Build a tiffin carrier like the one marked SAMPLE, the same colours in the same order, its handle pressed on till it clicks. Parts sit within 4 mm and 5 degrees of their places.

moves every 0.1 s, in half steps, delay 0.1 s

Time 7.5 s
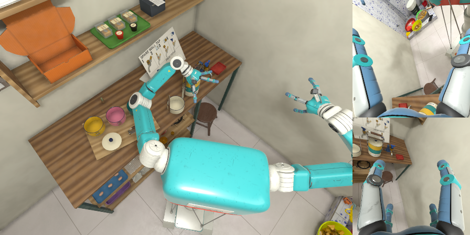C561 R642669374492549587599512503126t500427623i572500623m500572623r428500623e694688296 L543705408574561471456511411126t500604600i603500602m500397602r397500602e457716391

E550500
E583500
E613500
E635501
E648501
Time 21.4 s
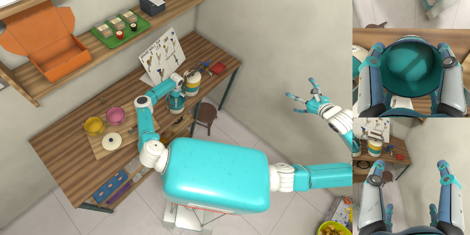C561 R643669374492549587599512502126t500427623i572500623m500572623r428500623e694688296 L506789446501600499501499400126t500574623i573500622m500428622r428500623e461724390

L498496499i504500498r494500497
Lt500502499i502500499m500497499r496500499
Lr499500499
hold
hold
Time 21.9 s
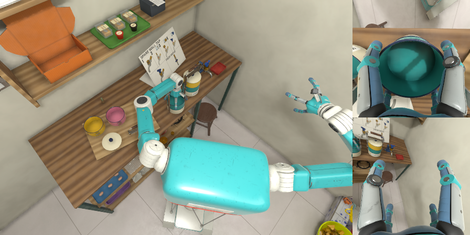C561 R643669374492549587599512502126t500427623i572500623m500572623r428500623e694688296 L506788446501600499501499400126t500578620i577500621m500422621r423500621e461724390

hold
hold
L501466498t500504498i504500498m500497498r495500498
L501432498
L500406500t500503498m500497498
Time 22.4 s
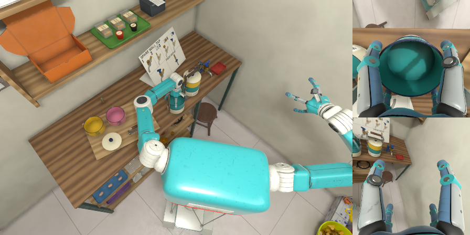C561 R643669374492549587599512502126t500427623i572500623m500572623r428500623e694688296 L506784446501600499501499400126t500580620i579500620m500421620r421500620e459721391

L501396498r499500499
L501388498i501500499m500499499e495454507
L495392496t500502499i502500499m500498499r498500499
L472408489509496499500i502500499m500498499
R499498497 L444428478518490498500t500501499
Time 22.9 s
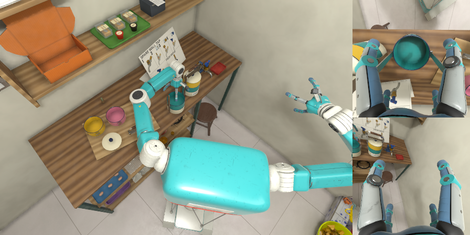C561 R643669374492549587599512502126t500427623i572500623m500572623r428500623e694688296 L505757446501600501501500400126t500582618i582500618m500418618r418500618e454708391

L420458469525484497500
L406482466529482496500i500500499m500500499
L400498464530480494500
L399506463527480496500
L397512462525480497500
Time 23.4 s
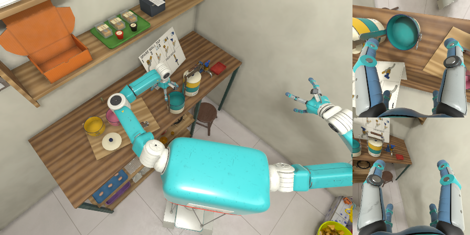C561 R643669374492549587599512502126t500427623i572500623m500572623r428500623e694688296 L481750438502597526517525405126t500583617i582500617m500418617r417500618e425706373

L398514465525478497500
L398514465520474497500
L399516463516472498500
L400520464511472498500
L402522464509470499500
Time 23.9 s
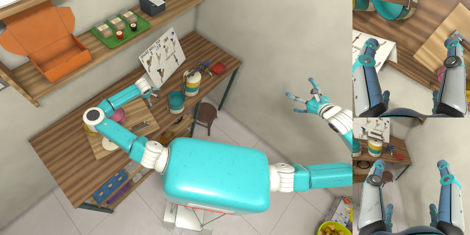C561 R642669374492549587599512502126t500427623i572500623m500572623r428500623e694688296 L454754429495590544539542418126t500583617i582500617m500418617r417500618e408697349

L402522466505468498500
L402524466501468498500
L402526464496466499500
L402528464494466498500
L402528464491466495500
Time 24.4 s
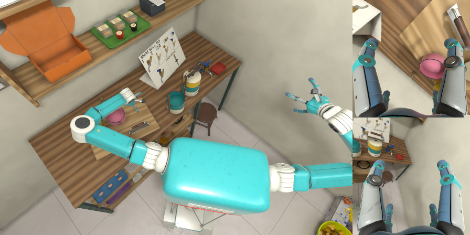C561 R642669374492549587599512502126t500427623i572500623m500572623r428500623e694688296 L427761419483589542562543434126t500583617i582500617m500418617r417500618e405687336

L402528464490466492500
L403530467488470491500
L402532464487472489500
L402532464486472486500
L402532464484472485500
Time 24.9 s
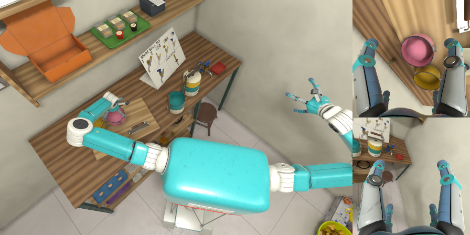C561 R642669374492549587599512502126t500427623i572500623m500572623r428500623e694688296 L400770409481594527582530452126t500583617i582500617m500418617r417500618e405684332

L404534465482474485500
L405538463483476483500
L406542466481478482500
L410546467481478482500
L429546473484482485500
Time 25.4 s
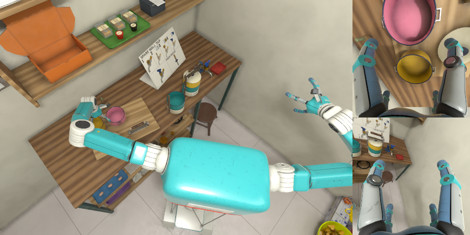C561 R643669374492549587599512502126t500427623i572500623m500572623r428500623e694688296 L375781400493599507595509470126t500583617i582500617m500418617r417500618e403698337

L448542480489488489500
L470530488493494495500
L489516496498498499500
L497506497
hold
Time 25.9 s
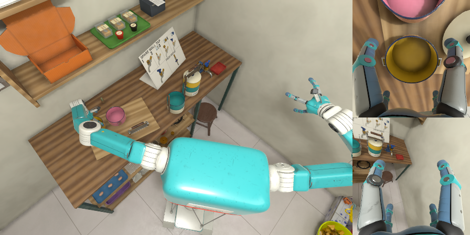C561 R642669374492549587599512502126t500427623i572500623m500572623r428500623e694688296 L365790396500600500597500477126t500583617i582500617m500418617r417500618e405709342

hold
hold
L504516500
L508536501500502500500
L508544501
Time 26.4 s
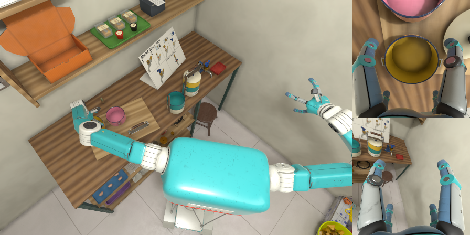C561 R643669374492549587599512502126t500427623i572500623m500572623r428500623e694688296 L366793396500600500597500477126t500583617i582500617m500418617r417500618e405711342

L504538501
L501522498
L500506500500500500500
L500498500
Lt500496503i498500502m500502502r508500504
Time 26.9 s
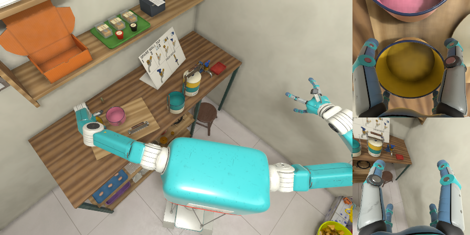C561 R642669374492549587599512502126t500427623i572500623m500572623r428500623e694688296 L367800396500600500597500476126t500583617i582500617m500418617r417500618e406715344

Lt500488506i490500506m500510506r516500505
Lt500488506i489500506m500511506r515500505
Lt500490503i488500504m500512504
Lt500494501i489500502r503500501
Li498500501m500497499r502500501
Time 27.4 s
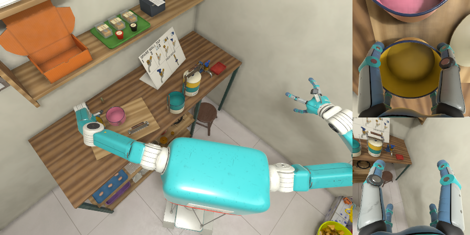C561 R642669374492549587599512502126t500427623i572500623m500572623r428500623e694688296 L367800396500600500597500476126t500569623i572500622m500428622r430500622e406715344

Lt500502500i491500504m500510504r511500503
Lt500493503i474500506m500529506r528500504
Lt500481504i457500503m500546503r543500501
Lt500476504i453500502m500546502r547500500
Li454500501
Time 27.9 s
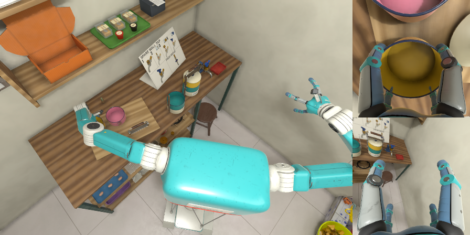C561 R642669374492549587599512502126t500427623i572500623m500572623r428500623e694688296 L367800396500600500597500476124t500569624i569500623m500431623r432500623e406715344

hold
hold
hold
hold
hold
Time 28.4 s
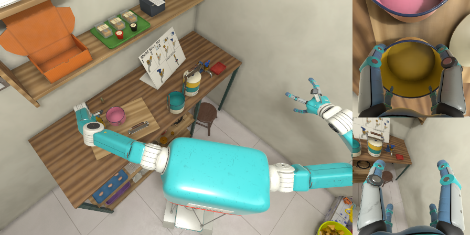C561 R642669374492549587599512502126t500427623i572500623m500572623r428500623e694688296 L367800396500600500597500476124t500569624i569500623m500431623r432500623e406715344

L500500500
hold
Li455501501m499545501r547501499
Li455501501m499545501r547501499
L501496498i455502501m499545501r547501499
L501474498i455502501m499545501r547502499
L500448500i455502501m499545501r547502499
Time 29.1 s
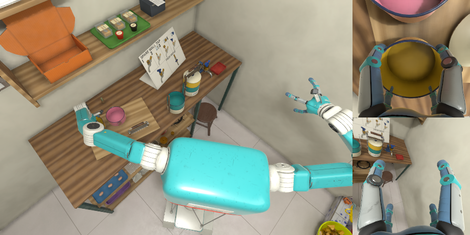C561 R642669374492549587599512502126t500427623i572500623m500572623r428500623e694688296 L367798396500600499597500476124t500569624i569500623m500431623r432500623e406714343

L507416503i455502501m499545501r547502499
L518398503i455502501m499545501r547502499
L532394506500502500500i455502501m499544501r547502499
L547402512500504500500i455502501m499544501r547502499
L564414518500508500500i455502501m499544501r547502499
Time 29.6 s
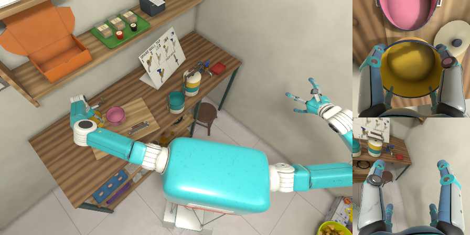C561 R642669374492549587599512502126t500427623i572500623m500572623r428500623e694688296 L373774398499600500597501474124t500569624i569500623m500431623r432500623e404695337

L576426521501508498500i455503501m499544501r547503499
L586438523503510499500i455503501m499544501r547503499
L593448525502512501500i455503501m499544501r547503499
L597458527500514500500i455503501m498544501r547503499
L600464530500516500500i455503501m498544501r547503499
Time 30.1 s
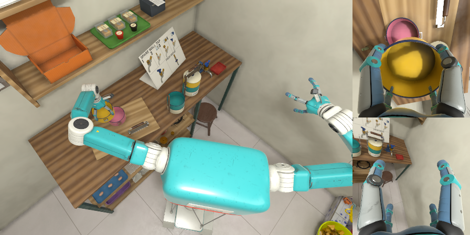C561 R642669374492549587599512502126t500427623i572500623m500572623r428500623e694688296 L397758404499600501593501464124t500569624i569500623m500431623r432500623e405686335

L600468530500518500500i455503501m498544501r547503499
L599470532501522498500i455503501m498544501r547503499
L601472533501524498500i455504501m498544501r547504499
L601472533501526498500i455504501m498544501r547504499e510524545
L600472535499530497500i455504501m498544501r547504499
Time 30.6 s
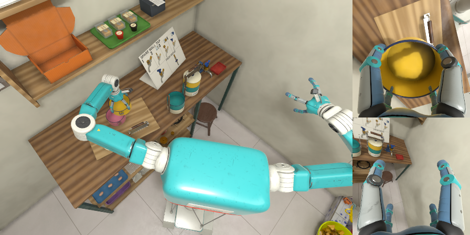C561 R642669374492549587599512502126t500427623i572500623m500572623r428500623e694688296 L424751413499600501584501446124t500568624i569500623m500431623r432500623e406691343

L600472536499532497500i455504501m498544501r547504499
L600472536501534498500i455504501m498544501r547504499
L598472536500536500500i455504501m498544501r547504499
L598474536500536500500i455504501m498544501r547504499
L599474538501536498500i456505501m498544501r547504499
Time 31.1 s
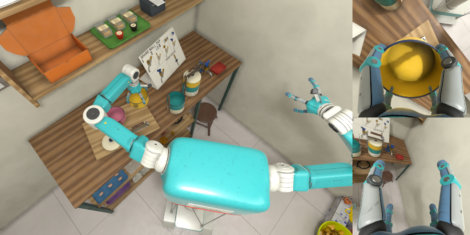C561 R642669374492549587599512502126t500427623i572500623m500572623r428500623e694688296 L451745424501600500562500422124t500569624i569500623m500431623r432500623e415699361

L599474538501536498500i456505501m498544502r547504499
L599476538502534501500i456505501m498544502r547504499
L599476538502534501500t499477504i456505502m498544502r547505499
L599478538502534501500i456505502m498544502r547505499
L599480538502532501500i456505502m498543502r547505499
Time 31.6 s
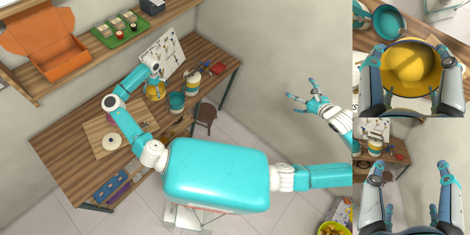C561 R642669374492549587599512502126t500427623i572500623m500572623r428500623e694688296 L478739435501600501533500406124t500569624i569500623m500431623r432500623e433702380

Re500500500 L599484538500532500500t499476504i456505502m498543502r547505499e581478551
L599490538502532501500i456505502m498543502r547505499e585476546
L593500536502530501500i456505501m498543502r547505499e589492541
L575518529502524501500i456505501m498543502r547505499e569506527
L550530520502516501500i456505501m498543502r547505499
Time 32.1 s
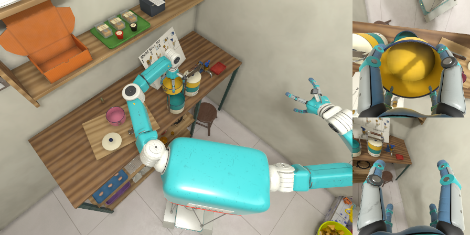C561 R643670374492549587599512502126t500427623i572500623m500572623r428500623e694688296 L503740445501600501506501400124t500569624i569500623m500431623r432500623e455699391

L522520509502508501500i456505501m498543502r547505499
L506506500i456505502m497543502r547505499
Li456505502m497542502r547505499
Li456506501m497542502r547505499
Li456506501m497542502r548505499
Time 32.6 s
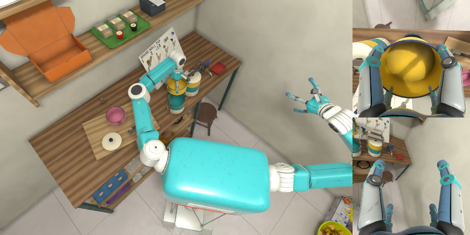C561 R643669374492549587599512502126t500427623i572500623m500572623r428500623e694688296 L506743446500600501502501400124t500569624i569500623m500431623r432500623e458700392

Li456506501m497542502r548505499
L499494497i457506501m497542502r548506499
L497494497t499475504i457506502m497542503r548506499
Li457506502m497542503r548506499
Li457506502m497542503r548506499
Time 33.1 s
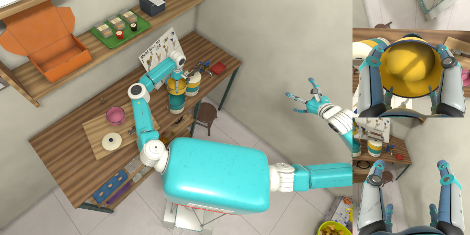C561 R643669374492549587599512502126t500427623i572500623m500572623r428500623e694688296 L506743446500600501502501400124t500568624i569500623m500431623r432500623e458700392

Li457506502m497542503r548506499
Li457506502m497542503r548506499
L501502496498500499500i457506502m497542503r548506499
L502514494496502500500i457506502m497541503r548506499
L501526496i457506502m497541503r548506499
L501536498i457506502m497541503r548506499
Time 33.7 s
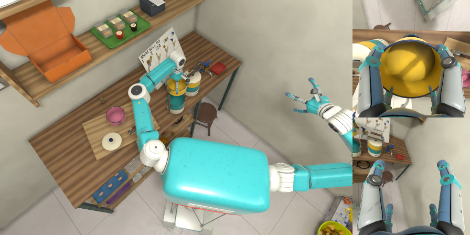C561 R643669374492549587599512502126t500427623i572500623m500572623r428500623e694688296 L506746446500600499502499400124t500568624i569500623m500431623r432500623e458702392

L501542498i457506502m497541503r548506499
L501540498i457506502m497541503r548506499
L501534498i457506502m497541503r548506499
L501530498i457507502m497541503r548506499
L499538497i457507502m497541503r548506499
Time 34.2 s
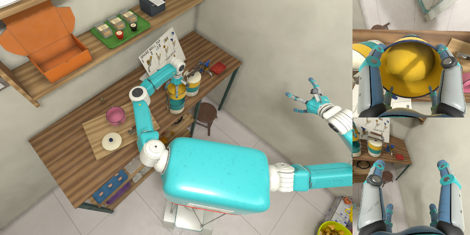C561 R643669374492549587599512502126t500427623i572500623m500572623r428500623e694688296 L506758446500600499502499400124t500568624i569500623m500431623r432500623e458708392

L499556497i457507502m497541503r548506499
L499562497t499474504i457507502m497541503r548506499
L500556500i457507502m497540503r548507499
L501542498t499475504i457507502m497540503r548507499
L499528497t499475504i457507502m497540503r548507499
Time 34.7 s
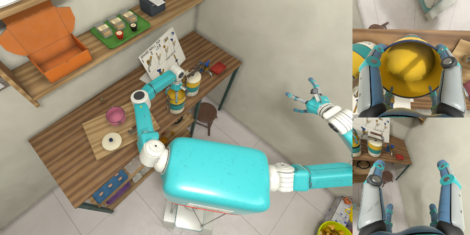C561 R643669374492549587599512502126t500427623i572500623m500572623r428500623e694688296 L506773445500600499501499400124t500568624i569500623m500431623r432500623e459715391

L498514499t499475504i457507502m497540503r548507499
Lt499475504i457507502m497540503r548507499
L501498498t499475504i457507502m497540503r548507499
Lt499475504i457507502m497540503r548507499
L501498498500500500500t499475504i457507502m497540503r548507499
Lt500487503i479503504m498520504r524503503
Lt500501500i500500501m500500501r500500501
Lt500502500i501500500m500499500r499500500
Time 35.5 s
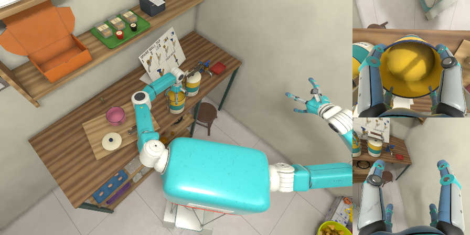C561 R642669374492549587599512502126t500427623i572500623m500572623r428500623e694688296 L506775445500600499502499400126t500571623i572500622m500428622r430500623e459716391

Lt500502500i502500500m500498500r498500500
Lt500503499i502500500m500498500r498500500
Lt500506497i505500498m500495498r493500498
Lt500506497i505500498m500496498r493500498
Lt500503499i503500499r496500499
Lm500499500
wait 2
Lm500501500
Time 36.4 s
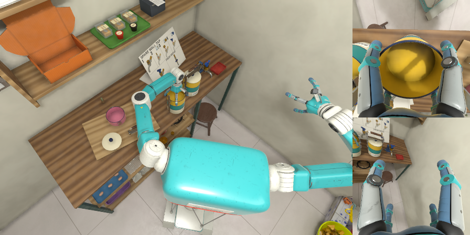C561 R643669374492549587599512502126t500427623i572500623m500572623r428500623e694688296 L506775445500600499502499400126t500577621i578500621m500423621r423500621e459716391

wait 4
L501468498t500504497i504500497m500496497r496500497
L501434498
L499408497m500496498
L496402494500498500500t500493504i495500503m500502502r506500503
L476416484507490498500t500485505i488500505m500510505r512500505
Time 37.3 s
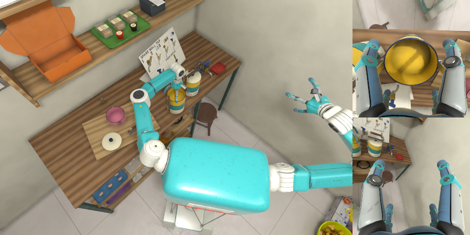C561 R643669374492549587599512502126t500427623i572500623m500572623r428500623e694688296 L506761445500600499502499400126t500581618i581500618m500419618r419500618e457708392

L453438471517482496500t500487504i488500504m500512505
L436464460522476493500i490500502m500511503r509500502
L431480456523474492500i487500501m500511501r513500501
L430492454521472491500i487500500m500512500r512500500
L428498453520472493500t500498500i488500500m500511500r511500500
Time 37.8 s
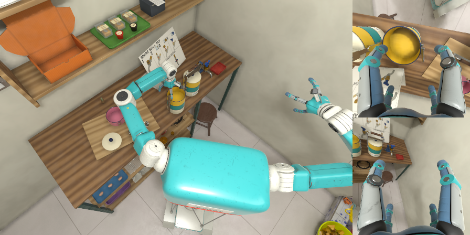C561 R642669374492549587599512502126t500427623i572500623m500572623r428500623e694688296 L492749437504599517521516404117t500566623i562500623m500436623r438500624e433703380

L424504451520472493500t500491500i489500500m500511500r511500500
L423508449519470495500t500490500i488500500m500512500r511500500
L422510446519468496500t500490500i488500500m500512500r511500500
L418516445516468498500t500492500i488500500m500512500r511500500
L417522444515468499500t500491500i488500500m500512500r512500500
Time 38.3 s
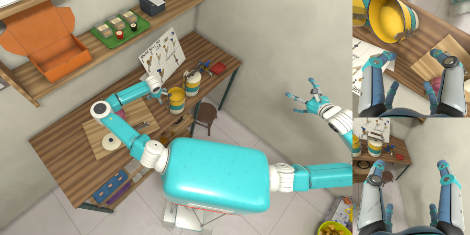C561 R642669374492549587599512502126t500427623i572500623m500572623r428500623e694688296 L471751424500593536548531418087t500554624i544500623m500454623r454500623e412698358

L417526442513468501500t500491500i488500500m500512500r512500500
L418530440509468504500t500491500i488500500m500512500r512500500
L420534441507466505500t500491500i495500500m500507500r506500500
L422538440505466504500t500488500i495500500m500506500r506500500
L424540441506466502500t500488500m500504500
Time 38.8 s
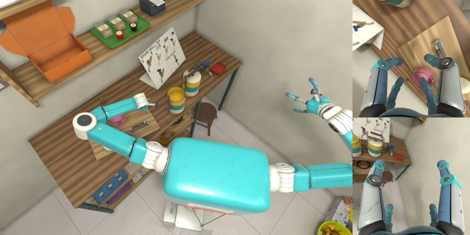C561 R643669374492549587599512502126t500427623i572500623m500572623r428500623e694688296 L448760408486589543570540441058t500540624i530500623m500469623r469500624e405687338

L426540441504464501500t500497499i495500499m500505499r506500499
L427542439503464499500t500490496i484500494m500517494r517500494
L429544440501464496500t500496499i496500499m500504499r504500499
L431544441502464494500t500488497i489500495m500512495r512500495
L434542442500464494500t500500502i509500503m500492503r492500503
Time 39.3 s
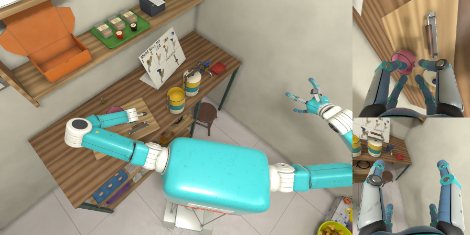C561 R642669374492549587599512502126t500427623i572500623m500572623r428500623e694688296 L428772392473588539586541468034t500527622i520500621m500480621r480500621e406679328

L436542443501464492500i509500503
L436544445502464490500r490500503
L437544446502466490500
L439546448499466491500
L442548452499466491500
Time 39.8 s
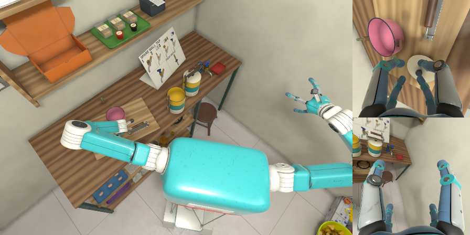C561 R642669374492549587599512502126t500427623i572500623m500572623r428500623e694688296 L411784377468590530594534499040t500527623i527500623m500473623r473500623e406677326

L449546461501470492500
L460542471500478494500
L476528484500488496500
L489514496
hold
